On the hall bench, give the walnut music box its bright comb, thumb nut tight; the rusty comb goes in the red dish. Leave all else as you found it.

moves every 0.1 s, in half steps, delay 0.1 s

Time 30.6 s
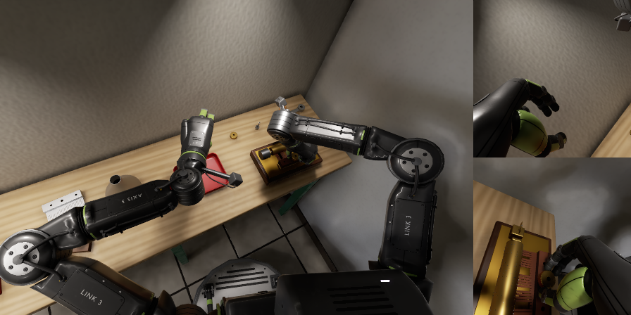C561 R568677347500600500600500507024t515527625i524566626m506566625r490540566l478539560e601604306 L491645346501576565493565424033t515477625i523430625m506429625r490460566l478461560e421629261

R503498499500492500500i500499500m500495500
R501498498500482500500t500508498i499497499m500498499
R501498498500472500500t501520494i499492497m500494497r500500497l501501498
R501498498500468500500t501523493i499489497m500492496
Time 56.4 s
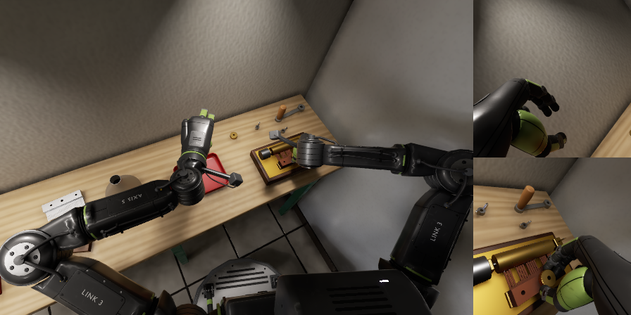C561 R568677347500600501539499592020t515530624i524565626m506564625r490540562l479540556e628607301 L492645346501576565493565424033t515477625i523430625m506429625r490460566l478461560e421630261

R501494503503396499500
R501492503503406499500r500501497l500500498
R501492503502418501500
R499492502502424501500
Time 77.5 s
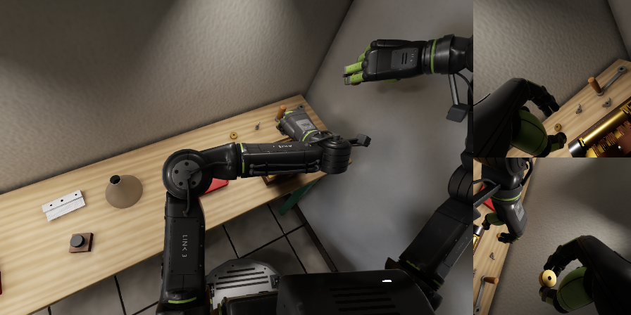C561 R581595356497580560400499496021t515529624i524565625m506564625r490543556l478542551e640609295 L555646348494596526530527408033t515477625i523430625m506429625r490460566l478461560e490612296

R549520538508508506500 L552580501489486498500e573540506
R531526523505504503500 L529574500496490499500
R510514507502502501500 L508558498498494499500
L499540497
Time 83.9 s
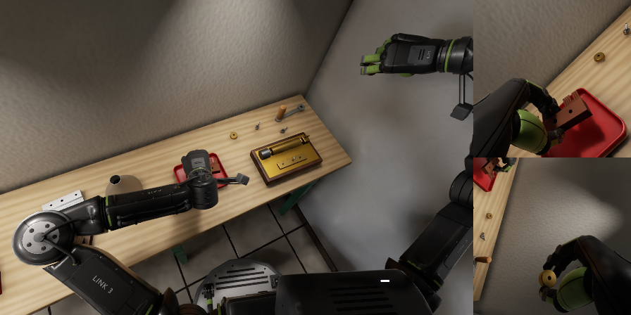C561 R592598365497576565400494502020t515529624i525565625m505563625r490543556l478542551e646615294 L489679331497598517523517404019t515470624i524436625m506436625r490458556l478459551e426626267

L499520497
L502504497
hold
hold
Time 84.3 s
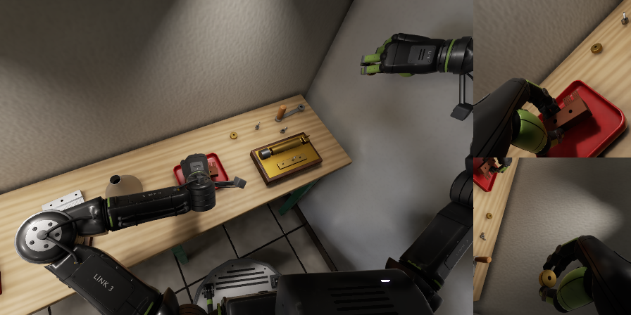C561 R592598365497576565400494502020t515529624i525565625m505563625r490543556l478542551e646614294 L488684330497599516522517404019t515470624i524436625m506436625r490458556l478459551e426628268

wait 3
L501496498
hold
hold
Lt501483495i499508497r500499500l500499500
L500500500
L500504500
L501508498
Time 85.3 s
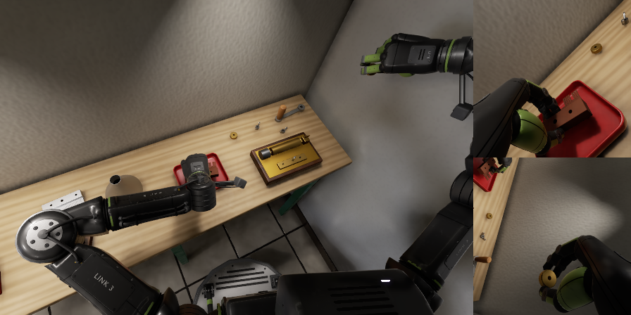C561 R592598365497576565400494502020t515529624i525565625m505563625r490543556l478542551e646614294 L489684331497599517522517404019t515471624i524436625m506436625r490457556l478458551e426628268

L501508498
L501508498
Rt502513496m500495498 L501506498
L501506498
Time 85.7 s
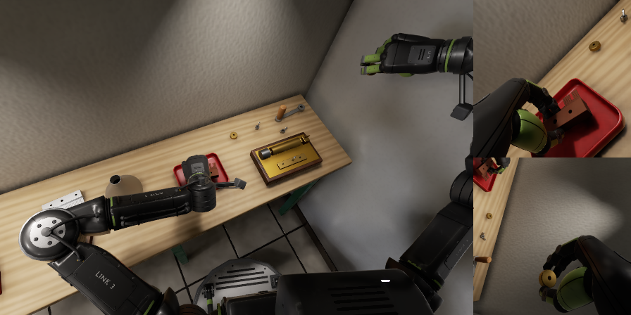C561 R592598365497576565400494502020t515529624i525565625m505563625r490543556l478542551e646614294 L489686331497599516522517404019t515471624i524436625m506436625r490457556l478458551e426630269

L500506500
L500508500
L501508498
L501508498
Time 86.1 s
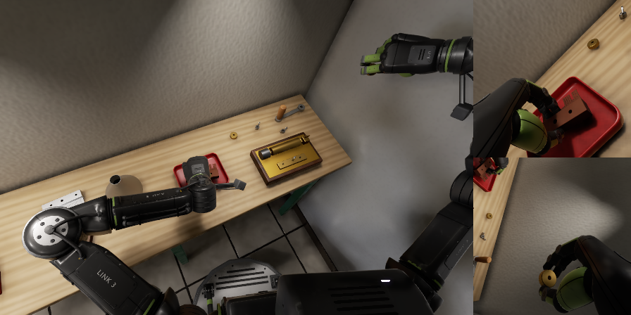C561 R592598365497576565400494502020t516529624i525565625m505563625r490543556l478542551e646614294 L489689331497599517522517404019t515471624i524436625m506436625r490457556l478458551e426631270

L499506497
L499506497
L499508497
L499508497
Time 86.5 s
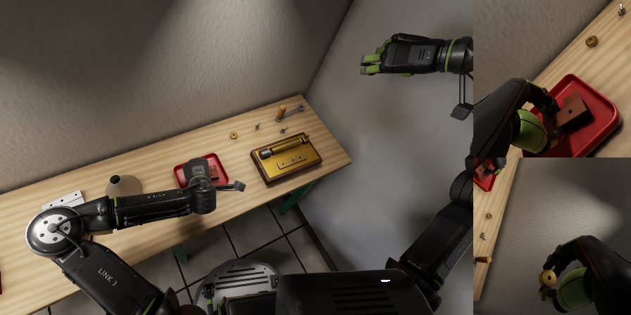C561 R592598365497576565400494502020t516529624i525565625m505563625r490543556l478542551e646614294 L489691331497599517522517404019t515471624i524436625m506436625r490457556l478458551e426632270

L501506498
L499496497
hold
hold
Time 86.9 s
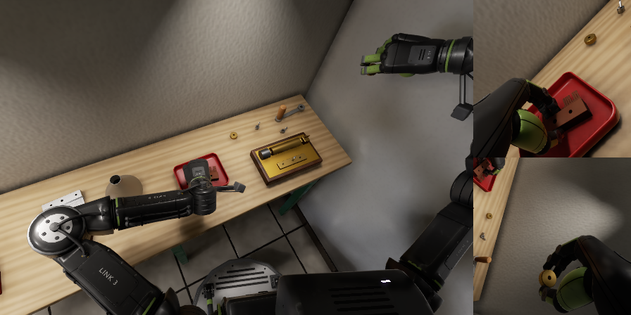C561 R592598365497576565400494502020t516529624i525565625m505563625r490543556l478542551e646614294 L489692331497599516522517404019t515471624i524436625m506436625r490457556l478458551e426633271

hold
hold
Rt501513497i498492498
L500498500t502484496i498507498m500507498
L500496500t501493498i499503499m500503499
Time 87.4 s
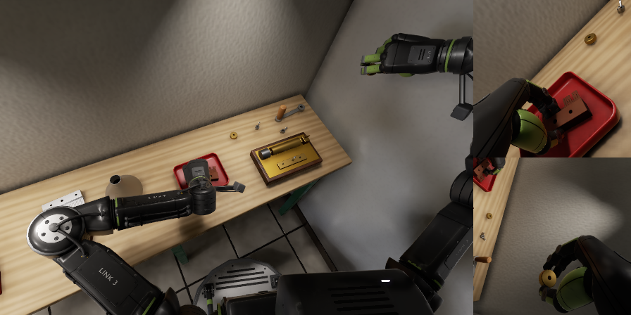C561 R592598365497576565400494502020t516529624i524565625m505563625r490543556l478542551e646614294 L489692331497599516522517404019t515471624i524436625m506436625r490457556l478458551e426633271

L501494498t500501500i500499500m500499500
L499480497t500503500i501498500m500498500
L499460497t500504500i501496500m500496500
L498434496501498503500t500506500i500495500m500495500r500501502l500501501
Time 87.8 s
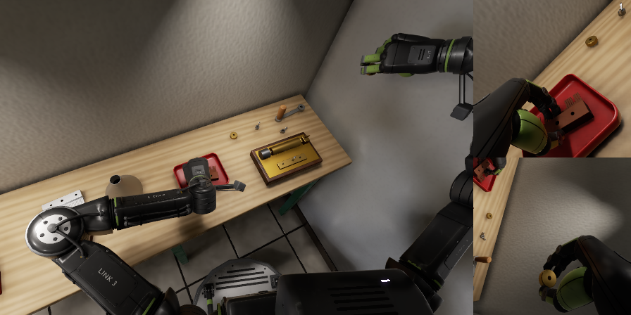C561 R592598365497576565400494502020t516529624i524565625m505563625r490543556l478542551e646614294 L489690331497599517522517404024t514473624i524435625m506434625r490457556l478458551e426632270

L497408498502498504500t500504500r500500504l501502505
L489392495508496506500m500497500r500501504l500501503e499452476
L479384491514494507500i500499500r500503504l501502505e496450466
L467384485521494512500r500502504l500500503e492460458
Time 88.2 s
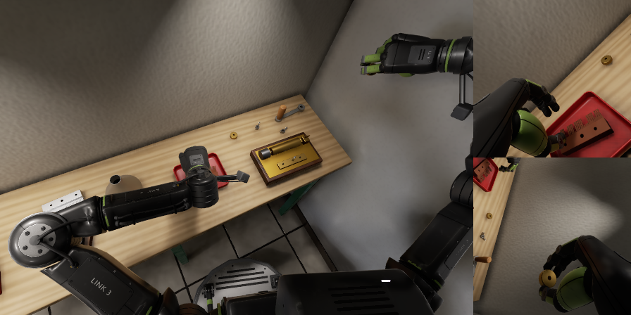C561 R592598365497576565400494502020t516529624i524565625m505563625r490543556l478542551e646614294 L487669331493598521524522405033t514477624i524430625m506429625r490458560l478459555e426625267

L455390482525494517500r500501505l500500502e484472451
L440398479528494519500l500500502e477488441
L429406477529492517500t501500500e469504434
L418418475531492516500r500500501e465522426
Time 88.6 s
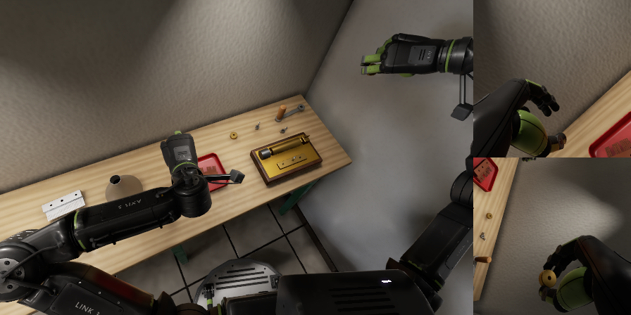C561 R592598365497576565400494502020t516529624i524565625m505563625r490543556l478542551e646614294 L476646328480590539524543413033t514478624i524430625m506429625r490460565l478460558e423618256

L408430472529492514500l501500501
L399444471521492512500
L393454470516492508500l501501501
L387468471509492501500
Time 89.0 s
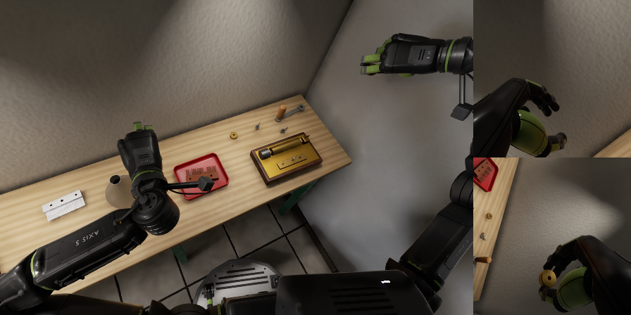C561 R592598365497576565400494502020t516529624i524565625m505563625r490543556l478542551e646615294 L455631322470579553524560424033t515478624i524430625m506429625r490460566l479460559e415627238

L385480471502492497500
L384494473493492493500
Rt500513496 L384504473484492487500
L384518476476494482500
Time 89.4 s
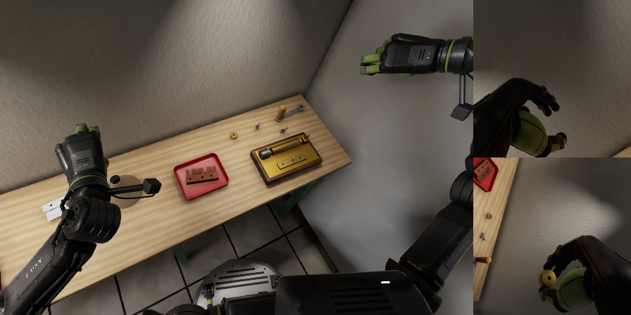C561 R592598365497576565400494502020t516529624i524565625m505563625r490543556l478542551e646615294 L429629316470581550531558425033t515478624i524430625m506429625r490460566l479461560e411641222

L386532477468494479500
L392546478465492477500
L401560482463492476500
L411574486461492476500
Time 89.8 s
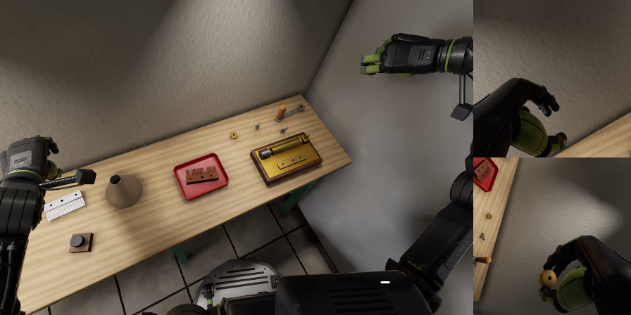C561 R592598365497576565400494502020t515529624i524565625m505563625r490543556l478542551e646615294 L405638310483594528543533416033t515478624i524430625m506429625r490460566l479461560e411646217

L421586488462492477500
L436598488467492481500
L451606491472494484500
L467602495479496488500
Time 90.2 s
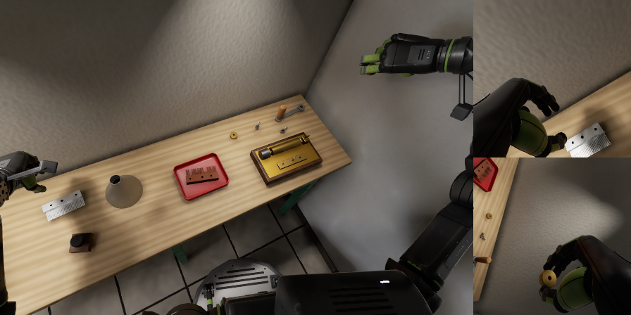C561 R592598365497576565400494502020t515529624i524565625m505563625r490543556l478542551e646615294 L389658307499600501550501413033t515478624i524430625m506429625r490460566l479461560e411646219

L481592497487496494500
L492574497494496498500
L499554497
L503528499
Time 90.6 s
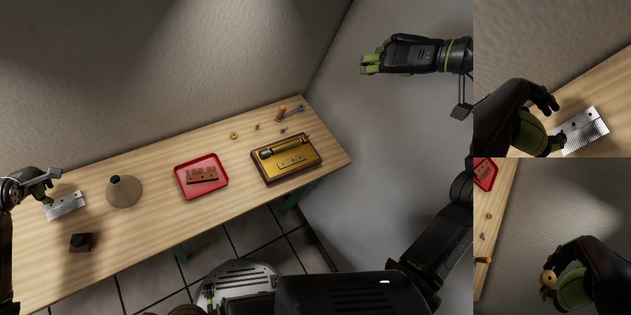C561 R592598365497576565400494502020t515529624i524565625m505563625r490543556l478542551e646615294 L385677306504600492552491415033t515478624i524430625m506429625r490460566l479461560e411648218

L503508499
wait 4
L503496499
hold
L503496499
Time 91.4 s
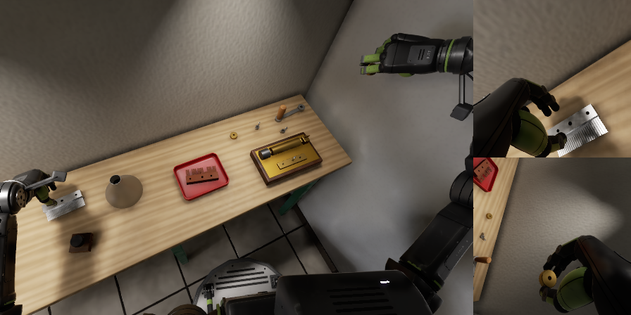C561 R592598365497576565400494502020t515529624i524565625m505563625r490543556l478542551e646614294 L386680306504600493552492415033t515478624i524430625m506429625r490460566l479461560e411648217

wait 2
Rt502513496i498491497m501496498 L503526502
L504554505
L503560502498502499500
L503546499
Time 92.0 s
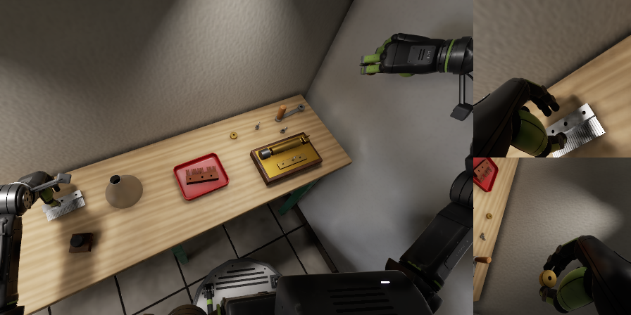C561 R592598365497576565400494502020t515529624i524565625m506564625r490543556l478542551e646614294 L386686307504600493552492415033t515478624i524430625m506429625r490460566l479461560e411649216

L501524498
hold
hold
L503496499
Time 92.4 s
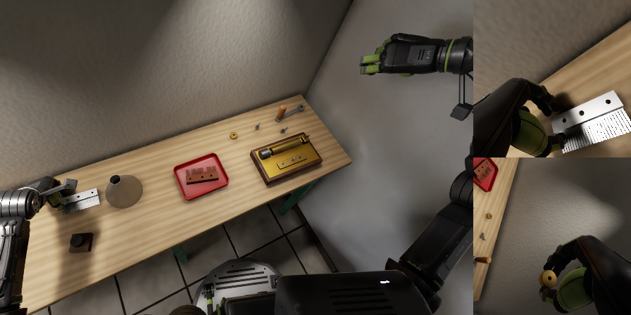C561 R592598365497576565400494502020t515529624i524565625m506564625r490543556l478542551e646614294 L386693307504600492551491415034t515478624i524430625m506429625r490460566l479461560e411649216

L503494499
L503480499
L504462501
L512446503500506500500
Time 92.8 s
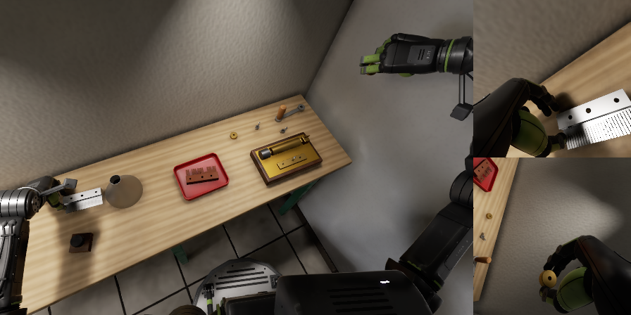C561 R592598365497576565400494502020t515529624i524565625m506564625r490543556l478542551e646614294 L386691307504600492551491415034t515478624i524430625m506429625r490460566l479461560e411649216

L524440507500514500500
L542454513500520500500
Rt503513497m500495499 L554474517500524500500
L549492516500518500500
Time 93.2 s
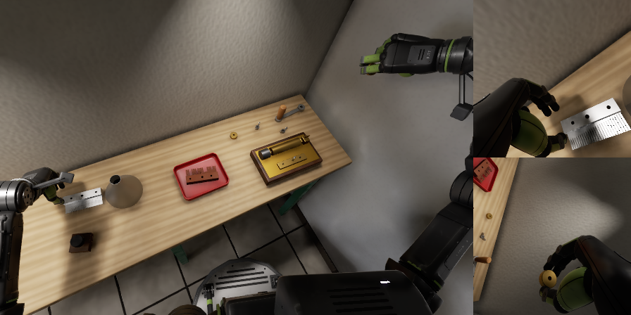C561 R592598365497576565400494502020t515529624i524565625m506564625r490543556l478542551e646614294 L391680308504600492543491410034t515478624i524430625m506429625r490460566l479461560e411648218

L536500512500510500500
L520500506500506500500
hold
hold
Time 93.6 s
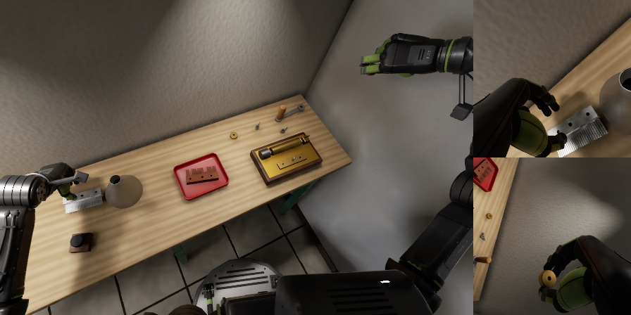C561 R592598365497576565400494502020t516529624i524565625m507563625r490543556l478542551e646614294 L399680311503600491534491407034t515478624i524430625m506429625r490460566l479461560e411647219

hold
L503528499
L504556501
L504560498
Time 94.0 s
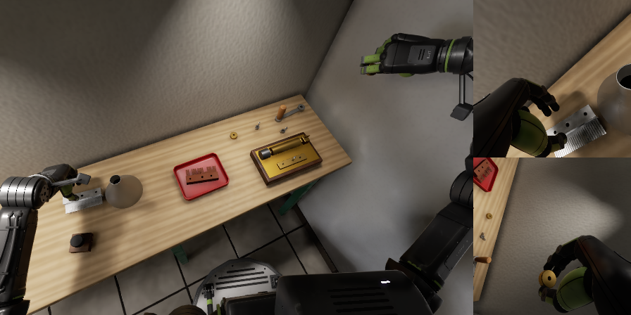C561 R592598365497576565400494502020t516529624i524565625m507563625r490543556l478542551e646614294 L399684311503600491534491406034t515478624i524430625m506429625r490460566l479461560e411647219

L501546498
L501526498
hold
hold
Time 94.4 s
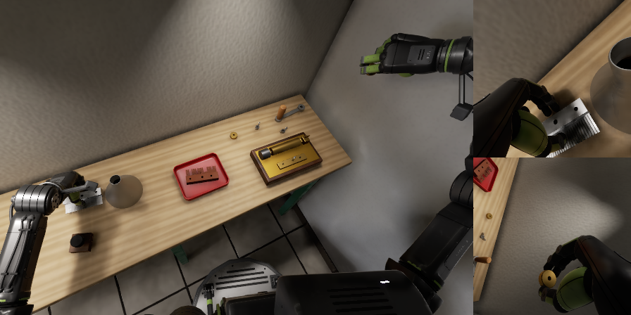C561 R592598365497576565400494502020t516529624i524565625m507563625r490543556l478542551e646615294 L399693311503600491534491406034t515478624i524430625m506429625r490460566l479461560e411648217

hold
Lt500495500i500504500m500505500
L503498499
Lt500495500m500505500
Lt500495500i500504500m500505500
Rt501514496i499492498 Lm500505500
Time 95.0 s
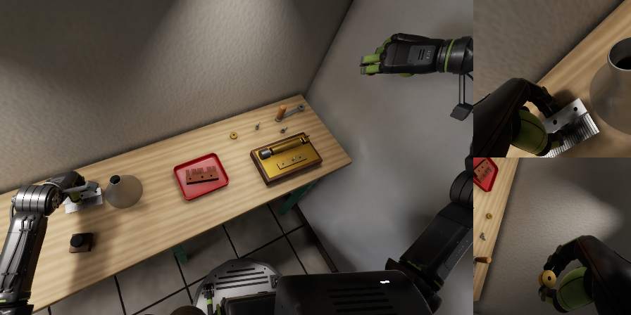C561 R592598365497576565400494502020t516529624i524565625m507563625r490543556l478542551e646614294 L399693311503600492534491406025t516473624i524433625m506433625r490460566l479461560e411648217

L501498498t499496500i500504500m501500500
Lt500495498i500501499m500503498r500500499l500500499
Lt501488496i499504499m500506497r500500497l500500498
Lt501483494i499506498m499509496l501500497
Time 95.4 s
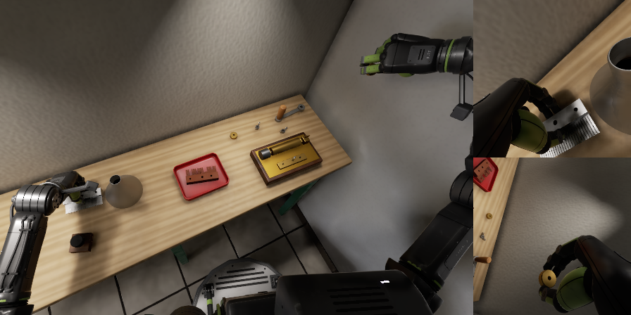C561 R592598365497576565400494502020t516529624i524565625m507563625r490543556l478542551e646614294 L399693311503600492534491406021t515471625i524435625m506435626r490460566l479461560e411648217

L500494500t501484495i499507498r500500497
L501478498503504502500i499507498r500500497l501499497
L501462496506512506500r500500497
L495462489509538511500r500500497l500500498
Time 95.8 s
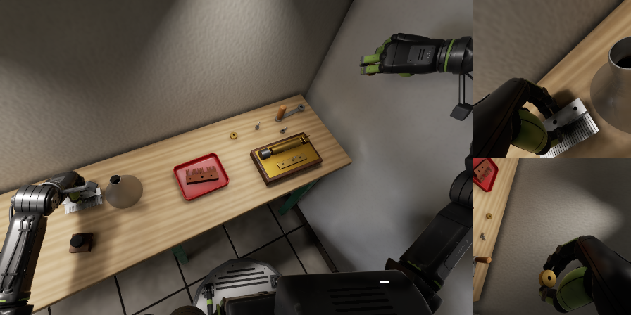C561 R592598365497576565400494502020t516529624i524565625m507563625r490543556l478542551e646615294 L399692311502600492533492406019t516470624i524435625m506435625r490460562l479461556e411648217

L491470484512564518500r500500497l500500498
L491476484512574522500e506514477
L494480484508576527500r500499498l500499498e505512489
L493482486502576526500e500502500
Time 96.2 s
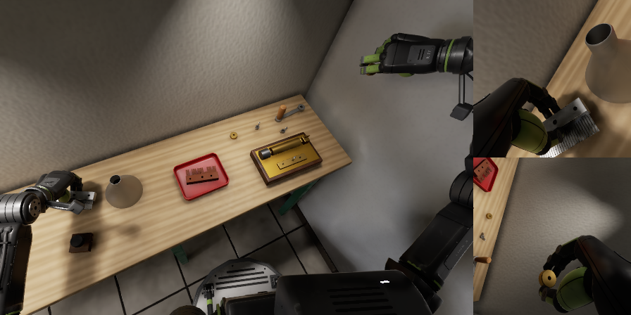C561 R592598365497576565400494502020t516529624i524565625m507563625r490543556l478542551e645615295 L397686309489599502494501400019t516470624i524435625m506436625r490460559l479460553e412650212

L493484488497576522500e498492513
L493492488491576521500m500508497r500499499l500499499e494488530
L492494487486576517500
L491496489484574513500
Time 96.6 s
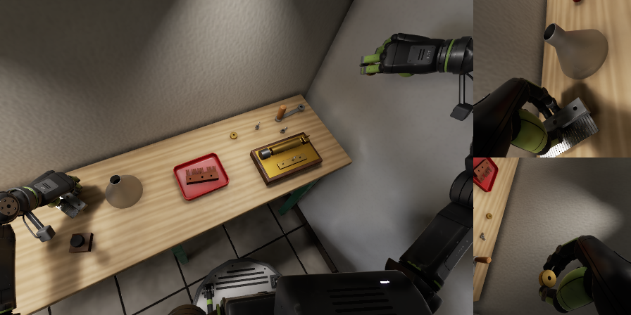C561 R592598365497576565400494502020t516529624i524565625m507563625r490543556l478542551e646615294 L394684307476596512441495419019t516470624i524435625m506436625r490459558l478459552e411650214

L491500489480572508500r499499499l500499499
L489508491473566497500
L488516492469558484500
L487518494471552478500e518474618
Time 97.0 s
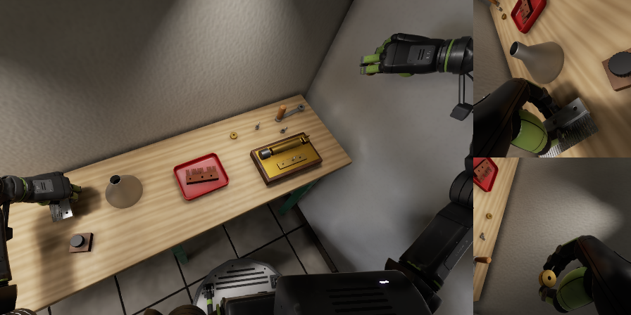C561 R592598365497576565400494502020t516529624i524565625m507563625r490543556l478542551e646615294 L392685304478597510409483462019t516470624i524435625m506436625r490458556l478458551e411644229

L490518493479542484500e521486591
L494512494490528493500r500499499e513494559
L497508493496514499500
L501498496
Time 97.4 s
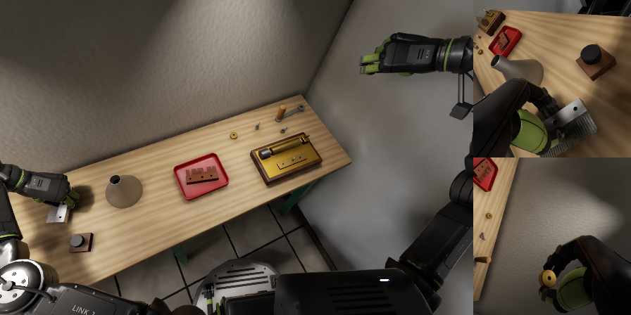C561 R592598365497576565400494502020t516529624i524565625m507563625r490543556l478542551e646614294 L390690303491600500401491495019t516470624i524435625m506435625r490458556l478458551e414641248

hold
hold
L501496498
L501500498
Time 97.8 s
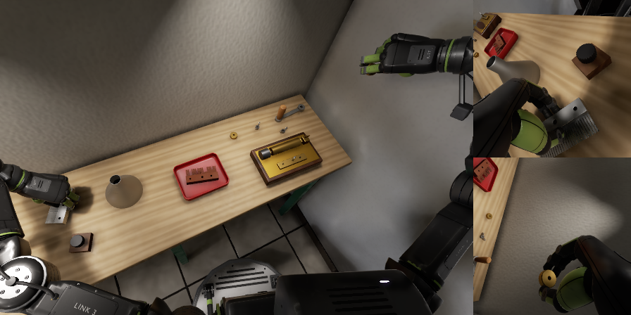C561 R592598365497576565400494502020t516529624i524565625m507563625r490543556l478542551e646614294 L390691303491600500400491497019t516470624i524435625m506435625r490457556l478458551e414641248

L501506498
L501506498
L501506498
L503504499
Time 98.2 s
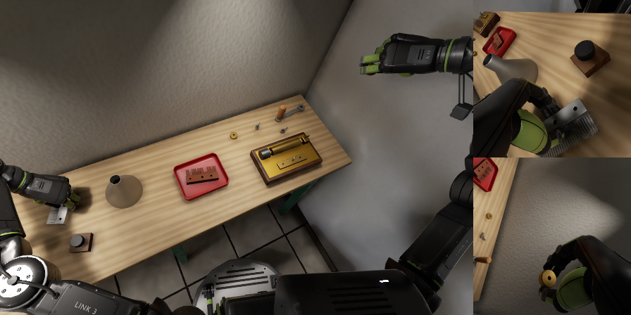C561 R592598365497576565400494502020t516529624i524565625m507563625r490543556l478542551e646614294 L389693303491600500400491497019t516470624i524435625m506435625r490457556l478458551e414642249

L503504499
L503494499
hold
hold
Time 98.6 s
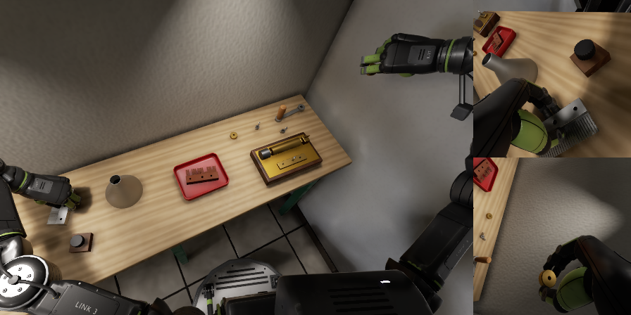C561 R592598365497576565400494502020t516529624i524565625m507563625r490543556l478542551e646614294 L389693303491600500400491497019t516470624i524435625m506436625r490457556l478458551e414642249

hold
L502494497
hold
L502496497t500491498i499504499m500504499
L503494499t500499500i500501500m500501500
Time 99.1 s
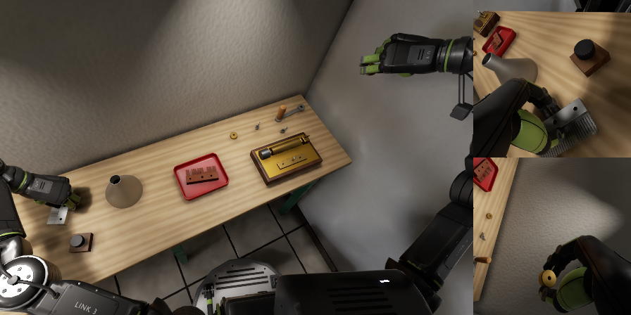C561 R592598365497576565400494502020t516529624i524565625m507563625r490543556l478542551e646615294 L389693303491600500400491497019t516470624i524435625m506436625r490457556l478458551e414642249

L503484499t500502500i500498500m500498500
L503466499t500503500i500496500m500496500
L502458497504490505500t500504500i500495500m500495500
L502466497514470514500t500504500i500497500r500501502l500501501
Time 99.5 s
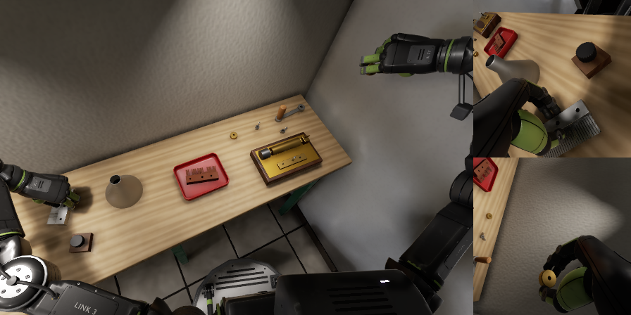C561 R592598365497576565400494502020t516529624i524565625m507563625r490543556l478542551e646614294 L389690303491600500400491497023t515472624i523433625m506434625r490457556l478458551e414641249

L504476493524452521500t500503500i500498500r500502506l501502505
L504482493533438519500t500502500m500499500r500501504l500502504
L505484496538424516500t500502500r500502504l501502505
L507488497539414507500r500501505l501501504
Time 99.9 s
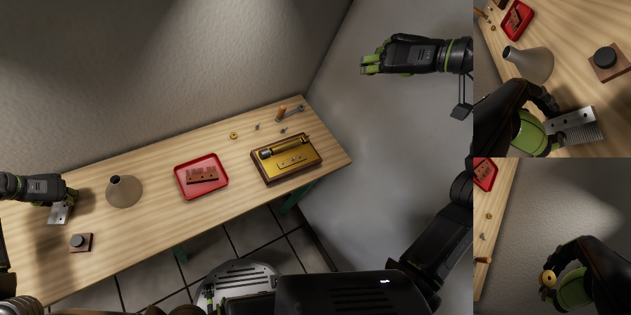C561 R592598365497576565400494502020t516529624i524565625m507563625r490543556l478542551e646614294 L389684303476597510409482463031t515476624i523430625m506430625r490459560l478460554e411644228

L506490499536410497500l501501504
L503492499528410487500r500499503l500500502e515536431
L502494501522412478500l500500501e512528457
L501496503515410474500r500500501
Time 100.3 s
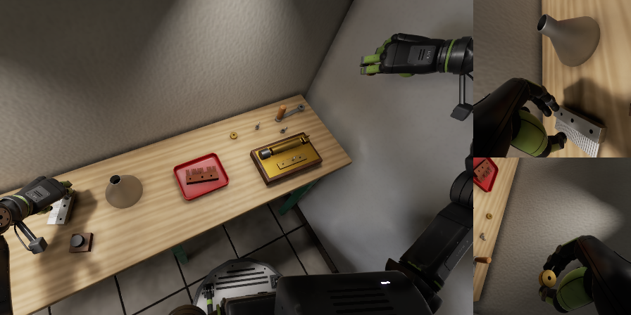C561 R592598365497576565400494502020t516529624i524565625m507563625r490543556l478542551e646615294 L389682302468594514453497412033t515477624i523430625m506429625r490460565l479461559e413653207

L501498503508410474500
L501498503505408474500
L499496504506406480500
L501494503508406488500
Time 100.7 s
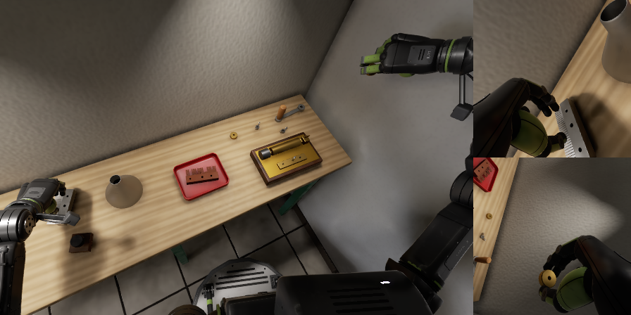C561 R592598365497576565400494502020t516529624i524565625m507563625r490543556l478542551e646614294 L389682302481598503519507402033t515477624i523430625m506429625r490460566l479461559e414653205

L502494501511406498500
L502492501515406503500
L502492501515406503500
L500490500515406503500
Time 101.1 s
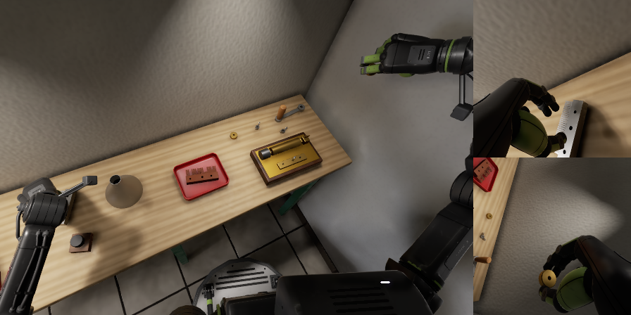C561 R592598365497576565400494502020t516529624i524565625m507563625r490543556l478542551e646614294 L389682303484599500578512438033t515477624i523430625m506429625r490460566l479461559e412650212

L500490500515406503500
L503492499512426503500
Re501500498 L503494499506464502500e501484534
hold
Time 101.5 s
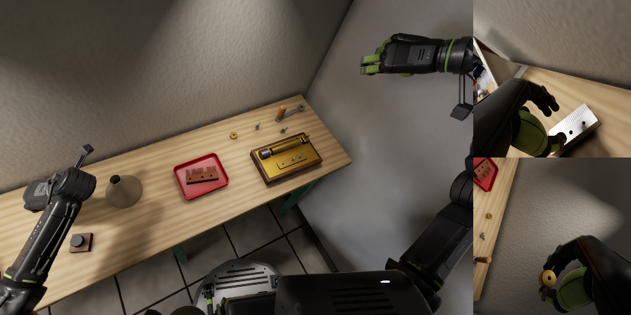C561 R592598365497576565400494502020t516529624i524565625m507563625r490543556l478542551e646614294 L389680303483598500598517499033t515477624i523430625m506429625r490460566l479461559e411646227

hold
L501500496498500499500
hold
hold
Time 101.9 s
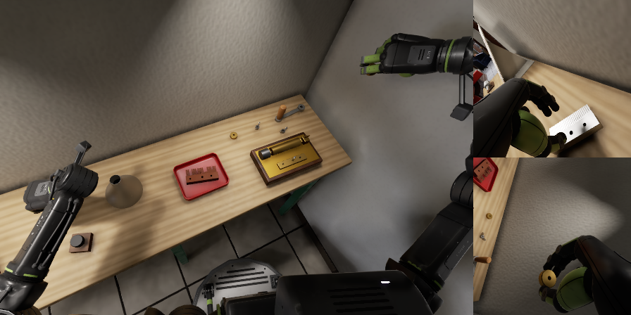C561 R592598365497576565400494502020t516529624i524565625m507563625r490543556l478542551e646614294 L389680303483599500599517503033t515477624i523430625m506429625r490460566l479461559e411644228

L501500498
hold
hold
hold
L501518496500498500500
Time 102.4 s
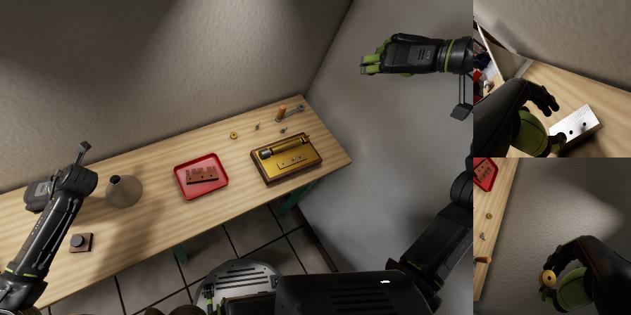C561 R592598365497576565400494502020t516529624i524565625m507563625r490543556l478542551e646614294 L389680303483599499599517503033t515477624i523430625m506429625r490460566l479461559e411644228

L502538494500496500500
L503548495
L501546498
L501538498
